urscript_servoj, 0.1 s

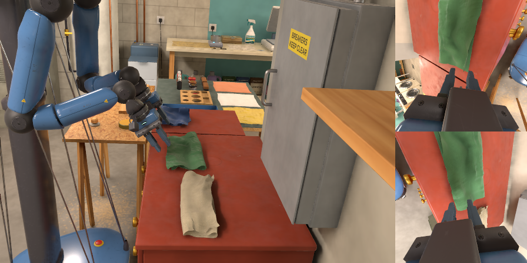R joints -11 -25 135 -7 -76 -79, 396 -181 990, 57 -1 -82, 82 -1 57, 29. L joints -48 -11 125 -25 -89 -48, 391 12 989, 57 -1 -82, -82 1 -57, 30. Torso joints 776. Base. Camera 418 -1292 1530, 8 91 -40, 100 -6 6
servoj([-0.1929, -0.4321, 2.3636, -0.1248, -1.3343, -1.3772]) # right
rq_move(175) # right
servoj([-0.8350, -0.1914, 2.1810, -0.4355, -1.5486, -0.8345]) # left
rq_move(175) # left
set_torso([0.776])
set_base([0.000, 0.000, 0.0000])

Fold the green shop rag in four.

servoj([-0.1875, -0.4171, 2.3741, -0.1159, -1.3755, -1.3855]) # right
servoj([-0.8273, -0.1786, 2.1896, -0.4220, -1.5792, -0.8511]) # left
